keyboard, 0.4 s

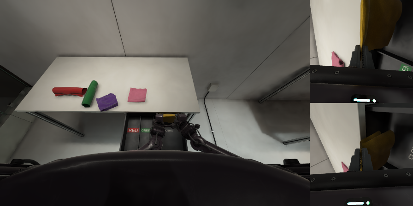R 159 714 329, -13 64 76, 0 76 -65, 4. L 41 715 329, 12 64 76, 0 76 -65, 5. Base. Head 0 58. Camera 1641, 0 85 53, 100 0 0

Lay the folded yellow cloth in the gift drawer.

R> f31 w1 k2 L> f32 w2 k2 x1
